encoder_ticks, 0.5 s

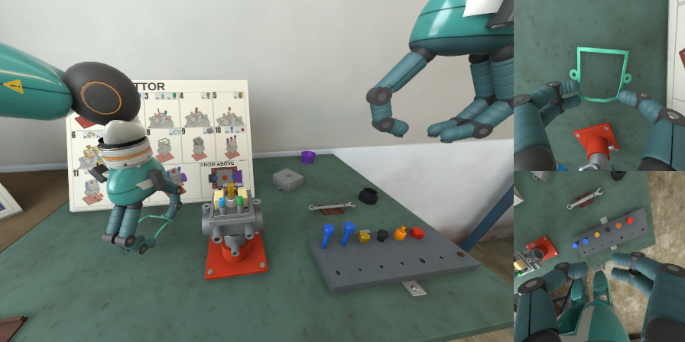R joints 82 79 -64 124 -82 89 -5, 372 -241 217, 0 1 -100, -35 -94 -1, 30, tips 0 -24 129, 12 23 131, -12 23 130. L joints 76 47 -78 96 -103 75 43, 456 135 28, 1 -1 -100, 92 -39 1, 50, tips 0 34 133, 12 -33 133, -12 -33 133. Torso joints 481. Base. Head -9 29. Camera 198 -14 282, 87 -13 -48, -15 -99 0
2984,2941,1324,3460,1114,3056,1988,30,0,-24,129,12,23,131,-12,23,130,2907,2582,1155,3138,876,2906,2537,50,0,34,133,12,-33,133,-12,-33,133,481,0,0,2048,1950,2374

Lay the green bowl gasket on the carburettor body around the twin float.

2984,2942,1324,3460,1114,3056,1987,30,0,-24,129,12,23,131,-12,22,130,2935,2597,1170,3167,904,2935,2516,48,0,33,132,12,-32,133,-12,-33,133,481,0,0,2048,1952,2373
